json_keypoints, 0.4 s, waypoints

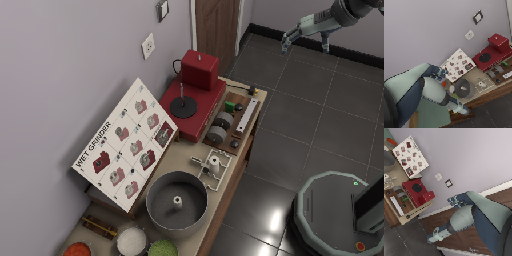R 463 -290 1550, 0 0 -100, 100 0 0, 81, tips 13 -10 103, 18 89 104, 3 89 105, -11 89 102. L 529 133 1523, 0 0 -100, -100 0 0, 81, tips 13 10 103, 18 -89 104, 3 -89 105, -11 -89 102. Base. Camera 658 776 2085, 14 -53 -83, -98 -21 -4
{"right": {"points": [463.2, -290.0, 1670.3, 413.1, -289.6, 1550.2, 513.7, -290.0, 1550.4], "thumb": [12.5, -10.0, 103.4], "index": [17.7, 88.6, 104.4], "middle": [3.3, 88.9, 105.3], "ring": [-10.5, 89.0, 102.2]}, "left": {"points": [529.8, 133.0, 1642.7, 479.1, 133.3, 1522.8, 579.7, 132.9, 1522.5], "thumb": [12.6, 9.9, 103.4], "index": [17.7, -88.6, 104.4], "middle": [3.4, -88.9, 105.2], "ring": [-10.5, -89.3, 102.1]}, "base": [0.0, 0.0, 0.000]}

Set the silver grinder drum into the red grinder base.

{"right": {"points": [486.3, -292.8, 1606.0, 452.0, -284.5, 1485.4, 526.7, -292.7, 1487.0], "thumb": [12.7, 7.1, 104.6], "index": [17.7, 71.8, 105.6], "middle": [3.3, 72.1, 105.3], "ring": [-10.5, 72.1, 102.2]}, "left": {"points": [518.8, 125.8, 1575.8, 481.4, 130.6, 1455.8, 555.8, 120.9, 1455.7], "thumb": [12.8, -7.1, 104.6], "index": [17.6, -71.8, 105.6], "middle": [3.4, -72.0, 105.2], "ring": [-10.5, -72.3, 102.1]}}
